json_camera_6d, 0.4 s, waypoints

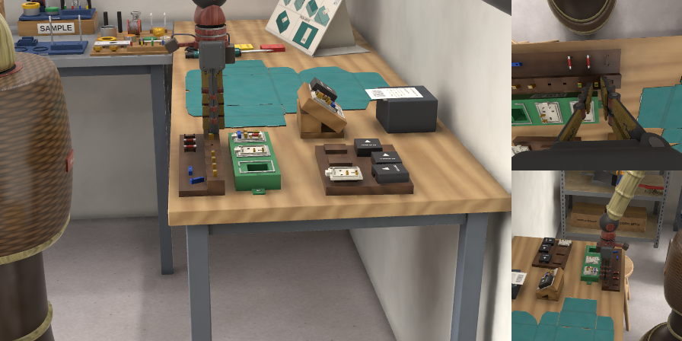R -88 -101 1780, 1 93 36, -8 -36 93, 17. Base. Camera 603, -1 -93 -36
{"arm": {"position": [-0.088, -0.101, 1.780], "rotation": [-0.997, 0.042, -0.071, -0.081, -0.359, 0.930], "gripper": 0.017}, "base": [0.000, 0.000, 0.000]}

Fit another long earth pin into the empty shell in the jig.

{"arm": {"position": [-0.087, -0.101, 1.780], "rotation": [-0.997, 0.042, -0.071, -0.081, -0.359, 0.930], "gripper": 0.000}, "base": [0.000, 0.000, 0.000]}
